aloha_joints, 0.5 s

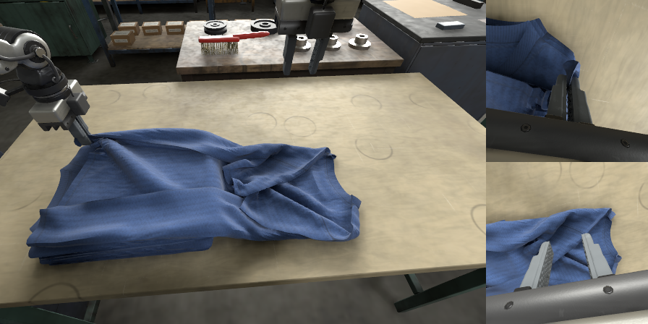R joints 103 25 -87 78 -88 94 49, 536 -107 1052, 17 1 -99, 8 -100 1, 39. L joints 99 52 -115 73 -79 74 113, 522 376 882, 2 0 -100, 100 8 2, 4. Torso joints 386. Base. Head 0 49. Camera 118 0 1256, 66 0 -75, 0 -100 0
[1.732, 0.903, -2.010, 1.271, -1.383, 1.289, 1.974, 0.04, 1.798, 0.429, -1.524, 1.365, -1.531, 1.645, 0.862, 0.35, 0.386, 0.000, 0.000, 0.000, 0.000, 0.850]

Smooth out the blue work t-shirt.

[1.731, 0.904, -2.012, 1.282, -1.381, 1.301, 1.982, 0.02, 1.798, 0.429, -1.524, 1.365, -1.531, 1.645, 0.862, 0.35, 0.386, 0.000, 0.000, 0.000, 0.000, 0.850]
